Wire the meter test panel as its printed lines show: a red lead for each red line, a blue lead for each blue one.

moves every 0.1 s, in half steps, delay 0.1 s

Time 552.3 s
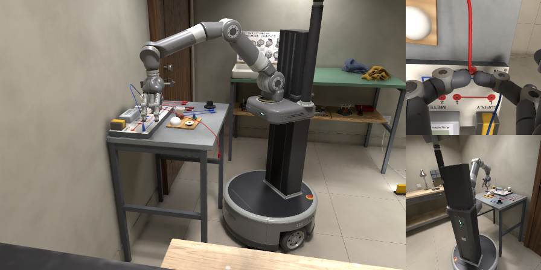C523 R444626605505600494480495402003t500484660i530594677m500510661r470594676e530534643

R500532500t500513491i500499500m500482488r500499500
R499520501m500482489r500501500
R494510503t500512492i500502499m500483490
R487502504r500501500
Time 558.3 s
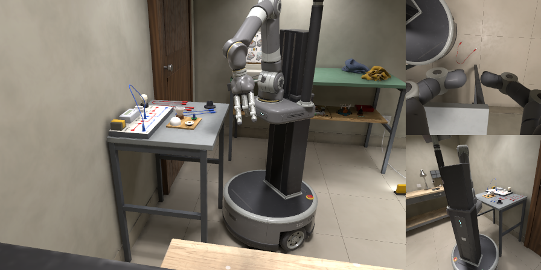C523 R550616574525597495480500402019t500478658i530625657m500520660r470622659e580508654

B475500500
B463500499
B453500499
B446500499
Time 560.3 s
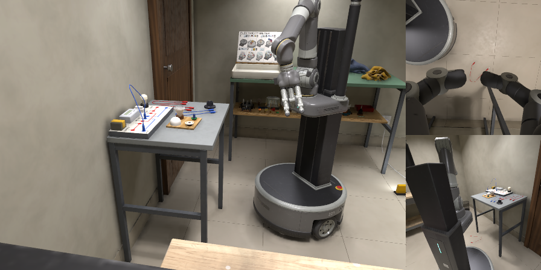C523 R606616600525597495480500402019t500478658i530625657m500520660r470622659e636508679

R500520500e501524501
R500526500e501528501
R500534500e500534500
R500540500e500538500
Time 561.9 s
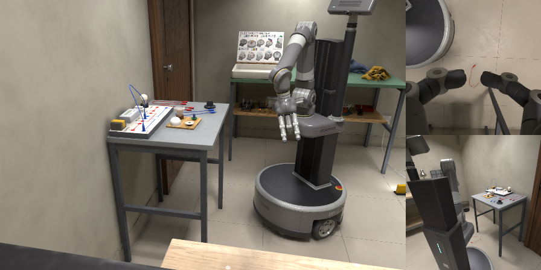C523 R606649600525597495480500402019t500478658i530625657m500520660r470622659e636540679

R500538500e501540501
R500538500e501540501
R500542500e500540500
R500542500e499540501
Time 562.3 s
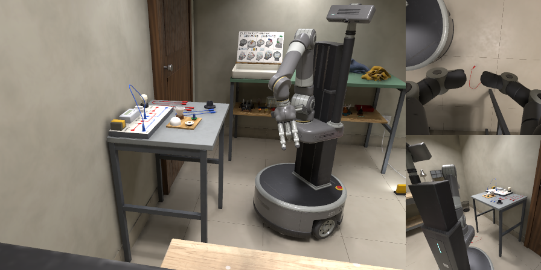C523 R606658600525597495480500402019t500478658i530625657m500520660r470622659e636549679

R500538500e500540503
R499536501e501540501
R500542500e500540500
R500542500e500540500
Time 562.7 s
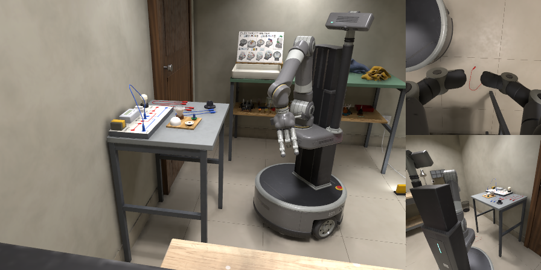C523 R606667600525597495480500402019t500478658i530625657m500520660r470622659e636558679

R501538501e501540501
R500540500e501540501
R500540500e500540500
R500538500e501540501
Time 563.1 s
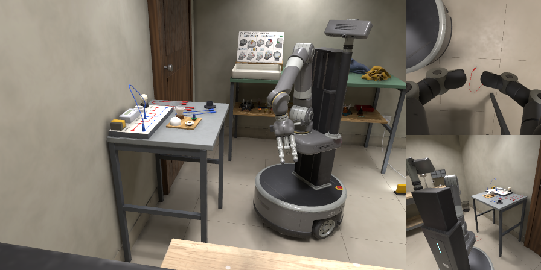C523 R606677600525597495480500402019t500478658i530625657m500520660r470622659e636567679

R500538500e501540501
R500542500e500540500
R500542500e500540500
R500540500e500540500
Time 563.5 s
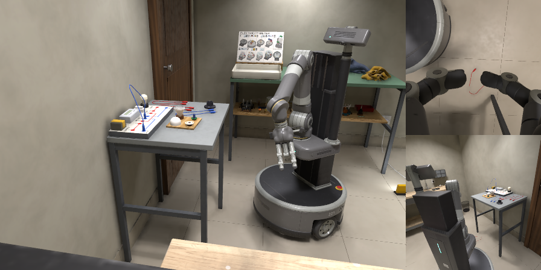C523 R606686600525597495480500402019t500478658i530625657m500520660r470622659e636576679

R500540500e500540500
R500538500e500540500
R500540500e500540500
R500538500e501540501
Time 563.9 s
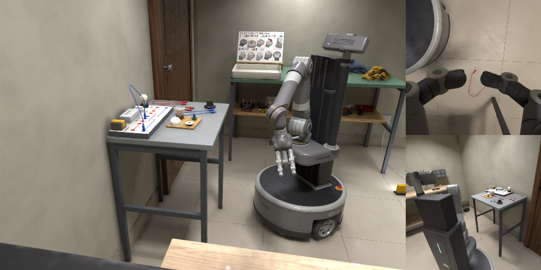C523 R606695600525597495480500402019t500478658i530625657m500520660r470622659e636585679

R500540500e501540501
R500542500e500540500
R500540500e500540500
R500538500e501540501
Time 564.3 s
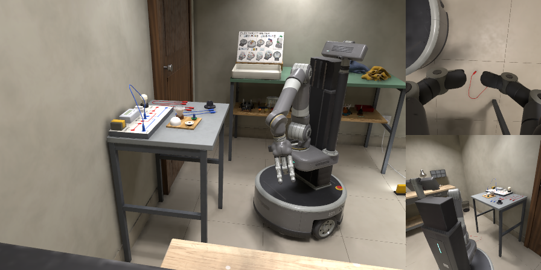C523 R606704600525597495480500402019t500478658i530625657m500520660r470622659e636594679

R500538500e501540501
R500534500e503540503
R499528501e504538504
R501522501e501528504
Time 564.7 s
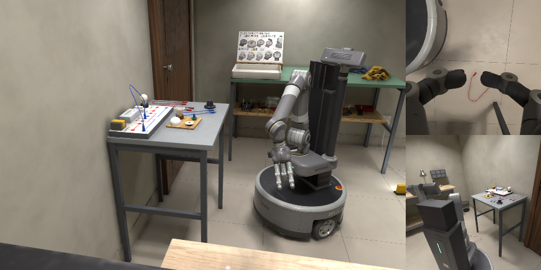C523 R606713600525597495480500402019t500478658i530625657m500520660r470622659e636605679

R500514500e499516501
R499510501e499508499
hold
R500502500
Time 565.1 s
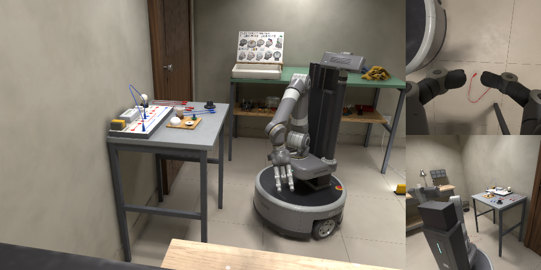C523 R606716600525597495480500402019t500478658i530625657m500520660r470622659e636608679

hold
hold
R494510497500502500500
R486522494500506500500
R472542488499510501500
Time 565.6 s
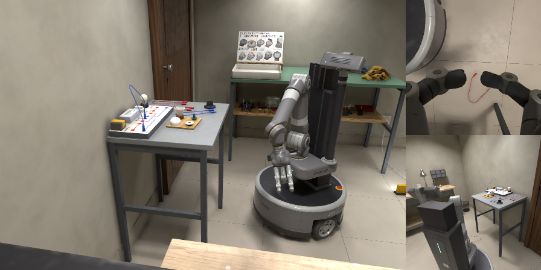C523 R605717599525597495479500402019t500478658i530625657m500520660r470622659e636608679

R459562483499514501500
R447582479500518503500
R440592474498522504500
R434598471497524503500
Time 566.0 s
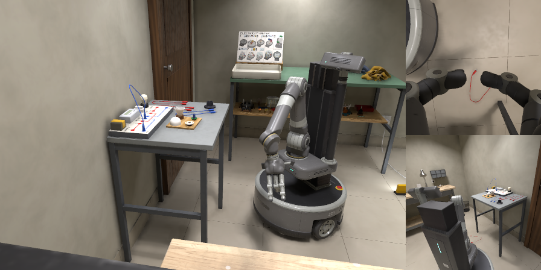C523 R596730596524597492469500405019t500478658i530625657m500520660r470622659e628611671

R433600473496524504500
R433600473497524506500
R433600470497524506500
R434600471496524504500
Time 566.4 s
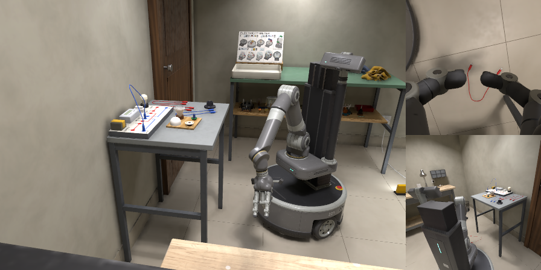C523 R582752590520597488452499412018t500478658i530625657m500520660r470622659e614620658

R433600473496524504500
R431600471497524506500
R434600471497524506500
R434598471497524506500
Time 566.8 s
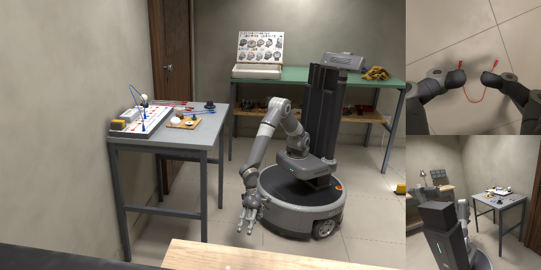C523 R567774583515597484437497422018t500478658i530625657m500520660r470622659e600635646

R434600471497524506500
R433600470497524506500
R434600471496524504500e466592461
R441598473496522504500e470594465
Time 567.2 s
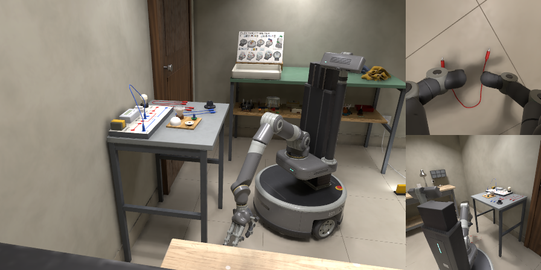C523 R552797577509598481424495435018t500478658i530625657m500520660r470622659e590654636

R447598476497520506500e471594472
R461600482498514504500
R475598488497510503500
R485586493
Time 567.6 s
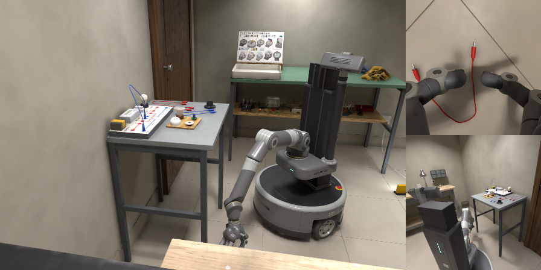C523 R541819572505598479416493446018t500478658i530625657m500520660r470622659e584676630

R494568497
R499546499
R500526500
R499510499
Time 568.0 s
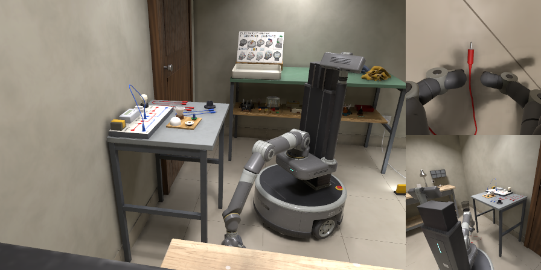C523 R539835572504598478415492448018t500478658i530625657m500520660r470622659e581690628

R500504500
hold
hold
R500516500
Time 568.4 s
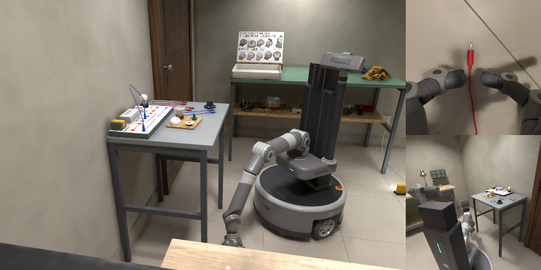C523 R539836572504597478415491448018t500478658i530625657m500520660r470622659e580691629

R499532499
R500540500501498501500
R499536499
R501532499
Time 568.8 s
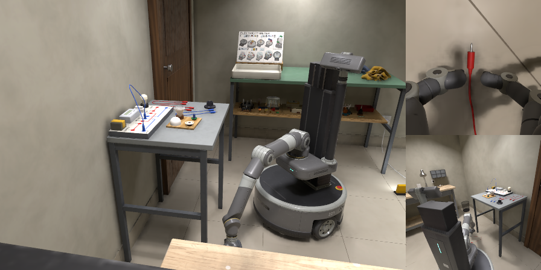C523 R539843571503598478415491448018t500478658i530625657m500520660r470622659e580696628

R501524499
R500518500
R500512500
R500506500
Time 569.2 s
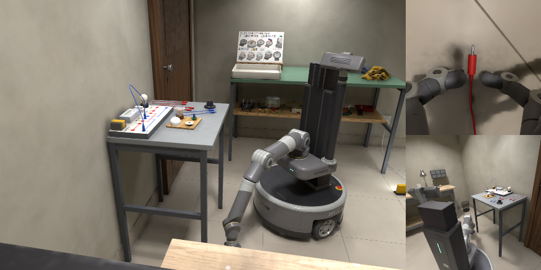C523 R539848571503598478415491448018t500478658i530625657m500520660r470622659e580702628

hold
hold
Rt500505500m500495500r500502498
hold
Rm500495500
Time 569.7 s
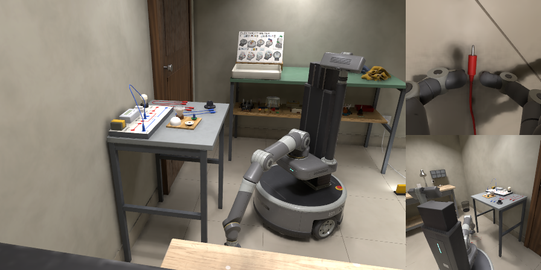C523 R539849571503598478415491448014t500480658i530625657m500518660r470622659e580703628

Rt500504500m500495500
Rm500495500
Rt500504500m500495500
Rt500504499m500495499
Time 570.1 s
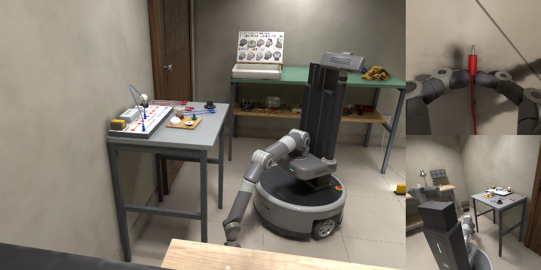C523 R539849571503598478415491448005t500484659i530625657m500512661r470621660e580703628

Rt500501498m500497498
Rt500503497i500497503m500494496r500501499
Rt500505496i500493506m500491494r500496503
Ri500492506r500493506
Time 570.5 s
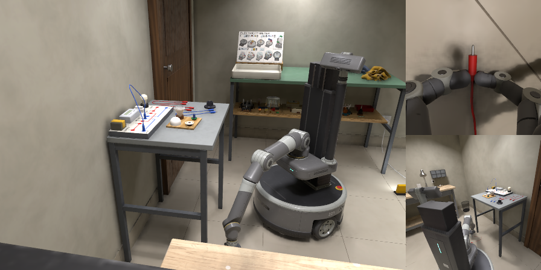C523 R539849571503598478415491448004t500484658i530623658m500511661r470620661e580703628

Rt500506497i500492506m500490495r500492506
Ri500492506r500495504
Ri500492505r500496503
Ri500492505r500496503
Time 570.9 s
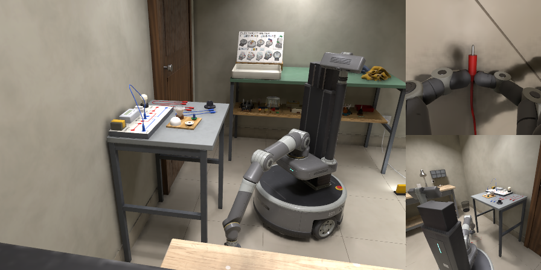C523 R539849571503598478415491448004t500484659i530613666m500511661r470611668e580703628

Ri500492505r500497502
Ri500492505
R500494500t500509495i500492505m500486492
R501486501t500510494i500493503m500484490
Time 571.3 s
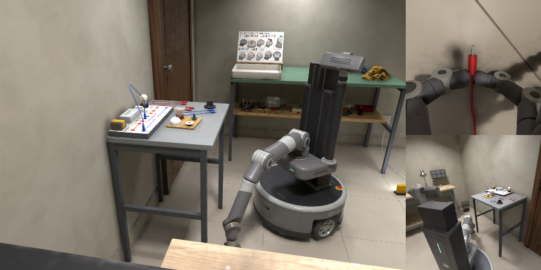C523 R538848571503598478415491448004t500484659i530603673m500511661r470607671e580703628

R501468501t500511494
R506446503i500497501
R508422506i500497501
R514406512
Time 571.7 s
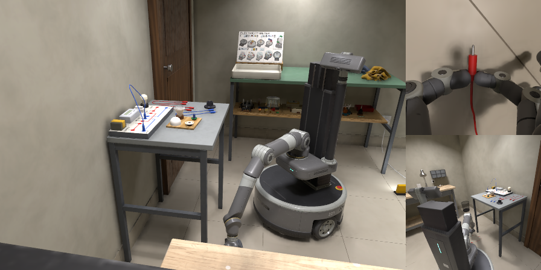C523 R540839572503597478415491448004t500484659i530597675m500511661r470606672e580695628

R518396513
R522392515
R525394518499502499500
R524392519499508499500
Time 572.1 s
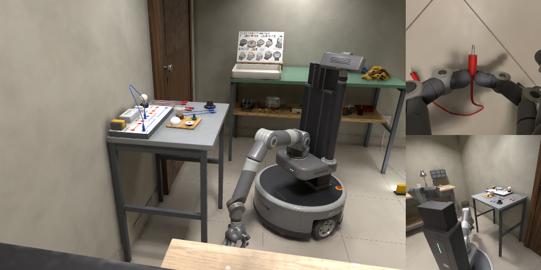C523 R544816575502597477415490448004t500484659i530595676m500511661r470606672e583672631

R524392519499514501500
R525394518496518501500
R525394518493522501500e556406533
R524394516493522501500
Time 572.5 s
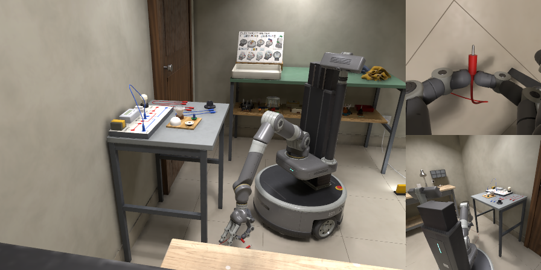C523 R549792579498596473410487459004t500484659i530595676m500511661r470606672e592649638

R522394515493524501500
R517394515491524503500
R513392507491524503500
R507394504490524501500
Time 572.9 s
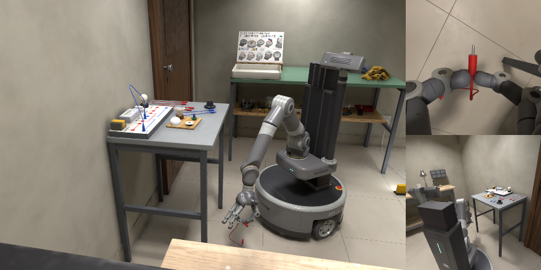C523 R554768582490594468404482478004t500484659i530595676m500511661r470606672e606630647

R504396502490524501500
R501396501489524500500
R503394500489522500500
R500394500489522500500
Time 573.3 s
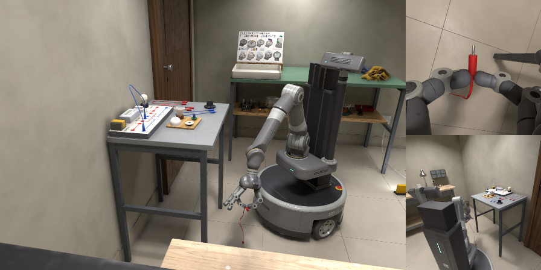C523 R554744583483591462402480498004t500484659i530595676m500511661r470606672e620618657

R501394499489522500500
R500396500489522500500
R500396500486522500500
R500394500486522500500
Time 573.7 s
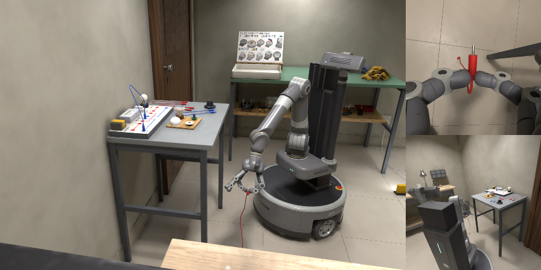C523 R554721582475587457403481517004t500484659i530595676m500511661r470606672e632611669

R501394501486522500500
R501396501484522498500
R500396500484522498500
R500396500486520497500
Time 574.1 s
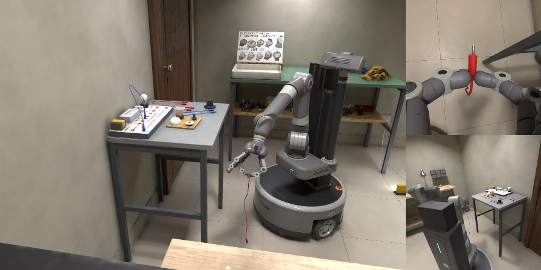C523 R554697583468581452408485536004t500484659i530595676m500511661r470606672e640607682

R500396500484520498500
R501394499483520497500
R503394500483518497500
R500396500483518497500
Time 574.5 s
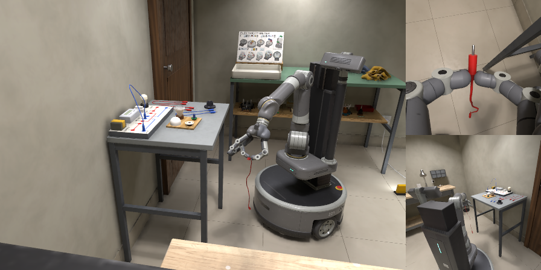C523 R555673583462576447414492551004t500484659i530595676m500511661r470606672e644606693

R500396500486514497500
R500396500490510498500
R500394500494508500500
R500394500497504500500
